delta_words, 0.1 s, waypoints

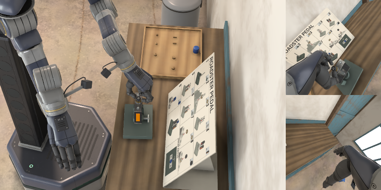R -197 1212 738, 0 100 0, 35 0 -94, 96, tips 15 -12 123, 21 106 124, 4 106 125, -13 107 122, -28 104 102. L 2 1376 1048, -3 100 -6, -88 0 48, 10, tips 18 -29 106, 17 -65 108, 6 -43 74, -10 -40 66, -22 -40 59. Base. Camera 1524, 1 79 61, 100 -1 0

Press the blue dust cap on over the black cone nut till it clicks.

R right 0 L right 0 ccw 2t500502500i500500501m500500499r500500499l501501501 B500500500
